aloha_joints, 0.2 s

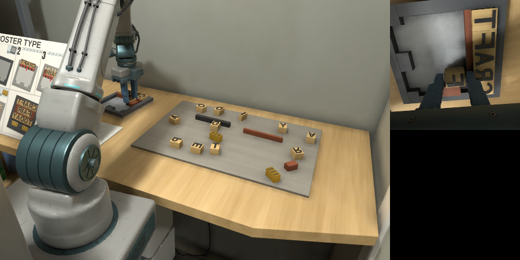R joints -2 41 21 89 -17 53 -46, 605 152 36, 0 -1 -100, 96 -27 0, 33. Torso joints 485. Base. Camera -306 -354 503, 83 24 -51, 28 -96 2
[-0.031, 0.710, 0.360, 1.560, -0.298, 0.928, -0.804, 0.30, 0.485, 0.000, 0.000, 0.000]

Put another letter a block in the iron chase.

[-0.030, 0.705, 0.362, 1.558, -0.297, 0.935, -0.806, 0.40, 0.485, 0.000, 0.000, 0.000]
